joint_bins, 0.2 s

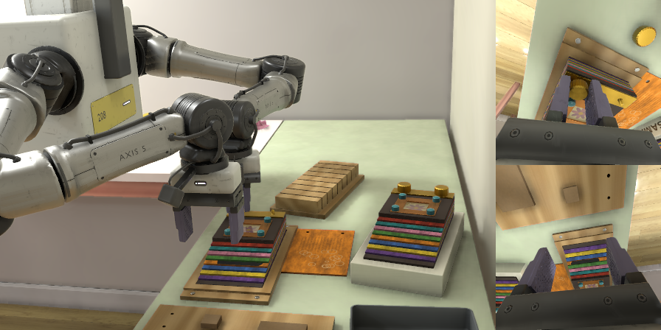R joints 52 72 -49 123 83 -99 -44, 407 -375 143, 0 0 -100, -100 0 0, 70. L joints 78 5 -94 107 78 -89 26, 370 -86 72, 0 0 -100, 97 25 0, 24. Torso joints 379. Base. Camera 690 -1206 524, -24 92 -30, 97 23 -6

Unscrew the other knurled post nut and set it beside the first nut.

128 128 128 128 128 128 128 190 124 128 132 128 124 122 213 0 128 128 128 128
